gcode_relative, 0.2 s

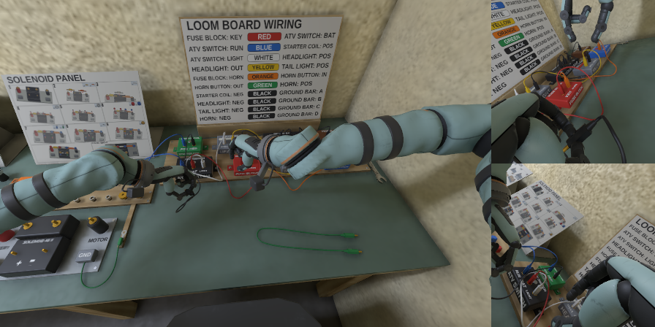R 452 -15 185, 20 30 -93, 82 47 33, 13, tips 13 22 104, 12 57 105, 5 36 62. L 424 113 100, -25 -38 -89, -76 64 -6, 0, tips 14 -29 90, 16 -47 91, 6 -38 52. Base. Head -5 43. Camera 121 -7 547, 66 -6 -74, -9 -100 1

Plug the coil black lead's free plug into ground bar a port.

T1 G91 G1 X-16.8 Y43.4 Z-1.7 A6.0 B-4.0 C0.7 S12.7
T2 G91 G1 X6.7 Y7.7 Z9.4 A-3.9 B4.1 C4.3 S0.0
